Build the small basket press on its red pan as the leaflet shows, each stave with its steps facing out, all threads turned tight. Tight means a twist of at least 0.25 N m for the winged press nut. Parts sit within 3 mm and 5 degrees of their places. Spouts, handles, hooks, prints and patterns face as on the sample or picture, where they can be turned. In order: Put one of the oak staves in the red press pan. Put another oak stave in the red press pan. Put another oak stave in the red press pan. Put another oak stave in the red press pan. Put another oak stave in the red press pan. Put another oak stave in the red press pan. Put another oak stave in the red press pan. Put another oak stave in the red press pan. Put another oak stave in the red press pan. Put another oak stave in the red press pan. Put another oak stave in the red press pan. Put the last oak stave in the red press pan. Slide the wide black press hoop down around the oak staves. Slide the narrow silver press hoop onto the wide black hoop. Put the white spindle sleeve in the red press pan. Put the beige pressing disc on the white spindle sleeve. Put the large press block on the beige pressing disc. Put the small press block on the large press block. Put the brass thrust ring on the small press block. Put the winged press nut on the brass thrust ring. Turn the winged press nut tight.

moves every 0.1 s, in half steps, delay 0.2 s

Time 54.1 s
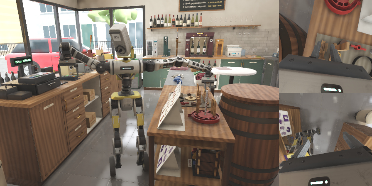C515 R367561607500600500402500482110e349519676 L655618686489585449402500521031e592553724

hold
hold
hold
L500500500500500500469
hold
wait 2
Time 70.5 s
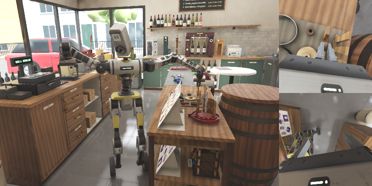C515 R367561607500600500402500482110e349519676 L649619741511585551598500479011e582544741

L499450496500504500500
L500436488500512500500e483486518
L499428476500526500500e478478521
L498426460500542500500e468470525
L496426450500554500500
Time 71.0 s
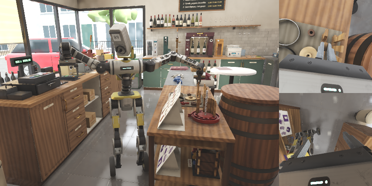C515 R367561607500600500402500482110e349519676 L649609740514585551597500474011e580541743

L494434442500560500500
L494442440500564500500
L493450438500564502500
L493456436500564500500
L492462434500566500500e478506521
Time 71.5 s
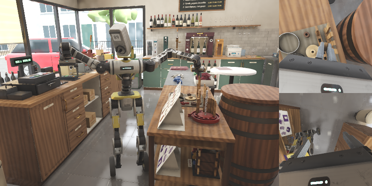C515 R367561607500600500402500482110e349519676 L647590726537585538572500431011e571534750

L490466435498566500500
L490470435498566500500
L488474433500566500500
L488478431500566500500
L486482431500566500500
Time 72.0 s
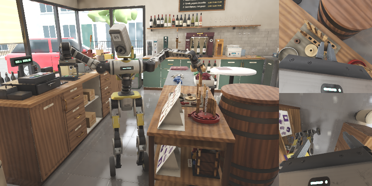C515 R367561607500600500402500482110e349519676 L645580708552585509518500402011e566534755

L486488433500566500500e513530501
L484490432500568500500
L484494432500568500500
L482498432500566500500
L480502435500566500500
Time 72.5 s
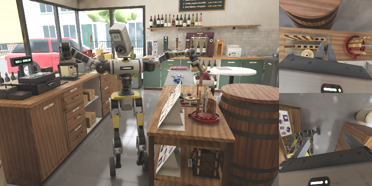C515 R367561607500600500402500482110e349519676 L640575689547585477456500410011e567540756

L480504435500568500500
L480508435500568500500e539532470
L479512437500566500500e541530463
L479516437500566500500e540526459
L479518439500566500500
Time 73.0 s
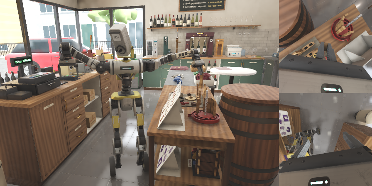C515 R367561607500600500402500482110e349519676 L634576671524585453411500454011e576547750

L479522439500566498500
L477526439500566498500
L478530441500566500500
L478534443500566500500
L480538443500566500500
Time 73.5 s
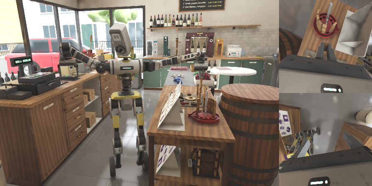C515 R367561607500600500402500482110e349519676 L628581654492585448401500515011e587552736

L480542445500564498500
L481546447500564498500
L483550446500564500500
L484556444500562500500
L487558449500556498500
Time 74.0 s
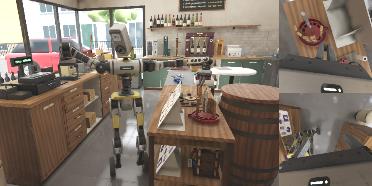C515 R367561607500600500402500482110e349519676 L622592639463585462429500570011e595556713

L493556455500546498500
L499548464500530498500
L504538471
L507524482500502500500
hold
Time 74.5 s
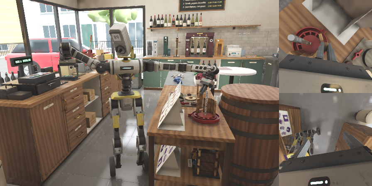C515 R367561607500600500402500482110e349519676 L619607626450585483468500595011e595561686

L502500498
hold
hold
L500500500
hold
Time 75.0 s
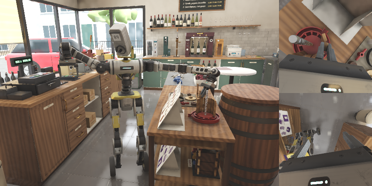C515 R367561607500600500402500482110e349519676 L620610623450585484469500595011e594563681

hold
L498506500
L498514502
L500518502
L500520500
L500520498
L500518500
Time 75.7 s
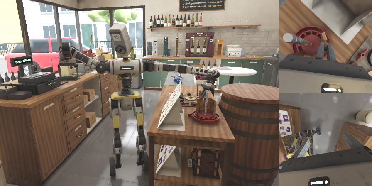C515 R367561607500600500402500482110e349519676 L620613624450585483469500595011e594563682

L500512500
hold
hold
hold
L500502500502500500513
hold
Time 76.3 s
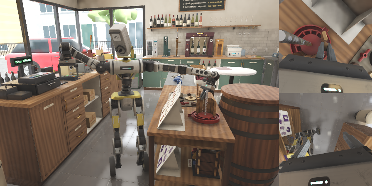C515 R367561607500600500402500482110e349519676 L620616624450585483469500595011e594565681

L500502500500500500500
hold
L500488500
L500470500
L503454504500496500500
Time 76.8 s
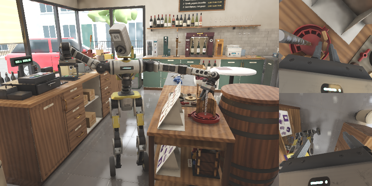C515 R367561607500600500402500482110e349519676 L619616624450585484469500595024e594565681

L508444511500486500500
L517442525500472500500
L529444539500456500500
L535450550500444500500
L534458554500438500500
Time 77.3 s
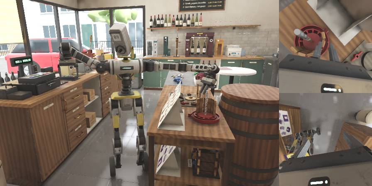C515 R367561607500600500402500482110e349519676 L622603627453585476455500589024e596561688

L534464556500436500503
L535468558498436500500
L535474558498436500500e480488590
L533478561500436502500e474494581
L531480563500436502500e471492576
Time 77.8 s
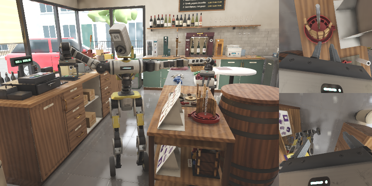C515 R367561607500600500402500482110e349519676 L632592643475585454413500548027e595555715

L531482563500436500500e466486572
L530486565500436500500e466486564
L530488565500434500500e465488558
L528490568500434500500
L527492570500436500500
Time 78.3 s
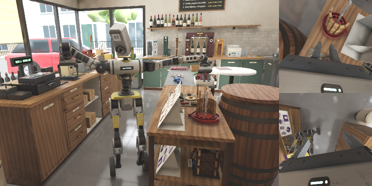C515 R367561607500600500402500482110e349519676 L641587660506585448401500489027e587552735

L525494570500436500500
L523496571500434500500
L521498573500434502503
L519500574500434502500e470472523
L517502574500434500500e475476517
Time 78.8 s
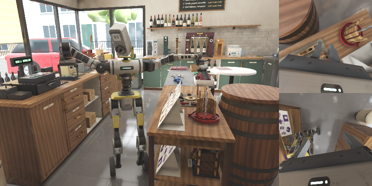C515 R367561607500600500402500482110e349519676 L649586679535585461426500433027e577546748

L515504574500436500500e478476513
L514506577500436500500
L510508578500434500500
L508510576500434500500
L506512576500434500500
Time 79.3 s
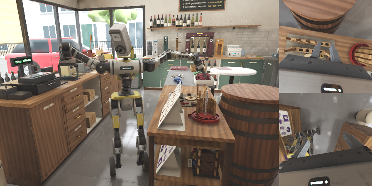C515 R367561607500600500402500482110e349519676 L653587700551585488478500402030e570538753

L504516579500434502500e504488491
L502518577500434502500e508494490
L501520575500436500500
L497522576500436500500
L495526575500436500500
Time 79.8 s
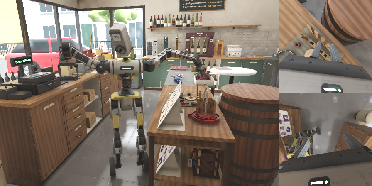C515 R367561607500600500402500482110e349519676 L655590721548585520539500408030e570533751

L493530575500436500500
L491536573500436500500
L488540572500436500500e523522485
L487546566502442500500e524528487
L487554558500450500500
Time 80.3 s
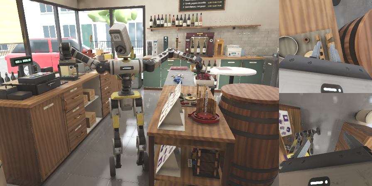C515 R367561607500600500402500482110e349519676 L654599742527585544585500447030e574534747

L490556541500464500500
L494556520500482500500
L497550507500494500500
L498542502
L500530500
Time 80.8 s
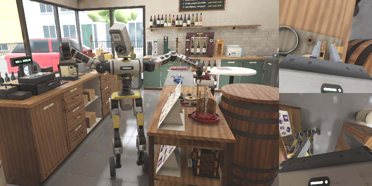C515 R367561607500600500402500482110e349519676 L651614753511585551598500479030e580541743

hold
hold
hold
hold
hold
L500500500500500500470
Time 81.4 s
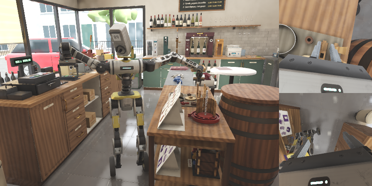C515 R367561607500600500402500482110e349519676 L651619753511585551598500479030e581543742

hold
hold
hold
L500490500
L500472500
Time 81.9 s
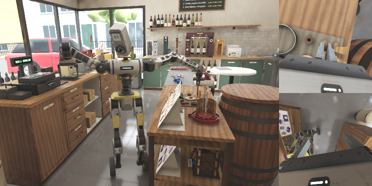C515 R367561607500600500402500482110e349519676 L651619753511585551598500479011e581543742

L499454496500502500500
L499442486500508500500e484480511
L497430468500520500500e475472517
L495420448502532500500e473462516
L492418432502542500500e472460514
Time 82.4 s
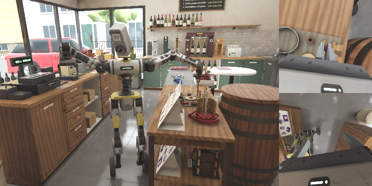C515 R367561607500600500402500482110e349519676 L651608751513585550597500475011e579540744

L490424424500548500500e470466514
L488432421498550500500e472472514
L485438417498550500500e476478511
L484442415500552500500e481484508
L482446414500554500500
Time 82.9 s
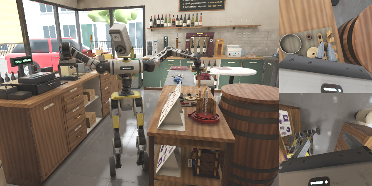C515 R367561607500600500402500482110e349519676 L648587731533585540578500437011e571530748

L480452412500554500500
L477458411500554500500
L475464409500556502500
L473468410498556502500
L473472410498556500500
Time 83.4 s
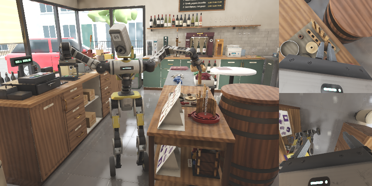C515 R367561607500600500402500482110e349519676 L642573707549585519536500407011e567526750

L471478410500556500500e514518499
L469484408500556500500
L466488407498558500500
L464492407498558500500
L463498410500556500500
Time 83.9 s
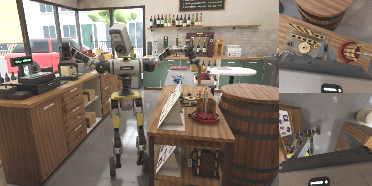C515 R367561607500600500402500482110e349519676 L633567682552585492483501401011e569529750

L463506410500556500500
L461510410498558500500
L459514412500558500500
L459520412500556500500
L459528412500556500500
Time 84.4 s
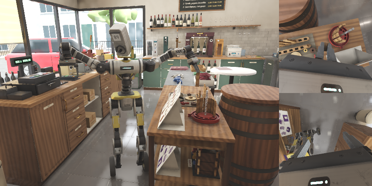C515 R367561607500600500402500482110e349519676 L622568658539585466434500425011e577534744

L460534414500556500500
L461542418500556500500
L461550420498554502500
L463558422498552500500
L468566425500552500500
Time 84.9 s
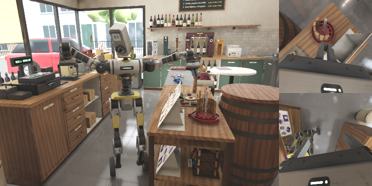C515 R367561607500600500402500482110e349519676 L610577634516585451405500469011e587542733

L477576429500548500500
L489584435500544500500
L504584448500534500500
L521578465500520498500
L530560479500510498500
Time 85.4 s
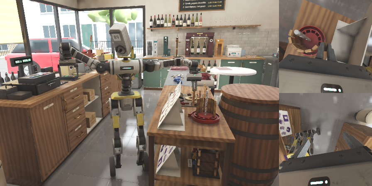C515 R367561607500600500402500482110e349519676 L604597615492586449401499514011e594552716

L529542492
L520524498
hold
hold
hold
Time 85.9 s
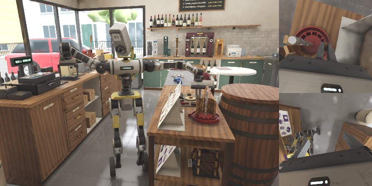C515 R367561607500600500402500482110e349519676 L610610611489586449402500521011e596557708

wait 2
L500506500
L498514500498500500500
L498518500
L500518500
L500520500
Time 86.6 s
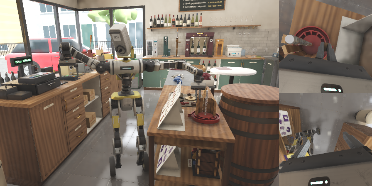C515 R367561607500600500402500482110e349519676 L610612611489585449402500521011e596557708

L500520498
L500512500
hold
hold
L500500500500500500513
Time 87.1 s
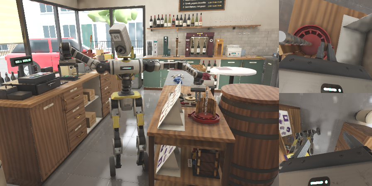C515 R367561607500600500402500482110e349519676 L610616611489585449402500521011e596558708

hold
hold
L500500500
L500490500
L500470500
